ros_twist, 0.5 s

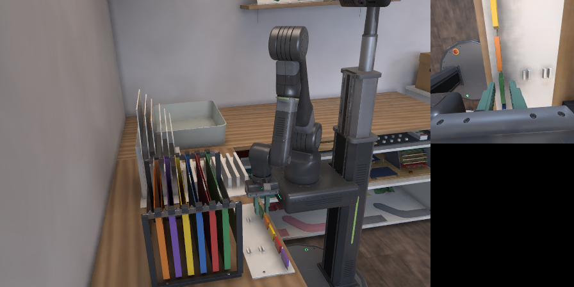R 276 157 32, 0 0 -100, 100 -1 0, 26. Base. Camera 592 1194 766, -14 -91 -40, -98 17 -5

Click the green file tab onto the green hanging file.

twist: {linear: {x: -0.001, y: -0.002, z: -0.008}, angular: {x: 0.00, y: 0.00, z: 0.00}}
gripper: {position: 0.000}
cmd_vel: {linear: {x: 0.000, y: 0.000}, angular: {z: 0.000}}
